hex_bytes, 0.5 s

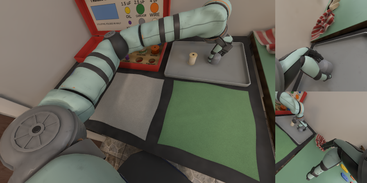R 354 112 51, 0 100 0, 34 0 94, 81, tips 13 -10 103, 18 89 104, 3 90 105. L 258 350 357, 0 100 0, -88 0 -48, 46, tips 13 -9 105, 18 -68 105, 3 -67 105. Base. Head 38 42. Camera 384, -17 83 54, 98 20 0

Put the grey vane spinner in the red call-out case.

800800800800800800000800800800800800800800800800800800800800800800C4E8037A38007FF87A801801878801800800800800800
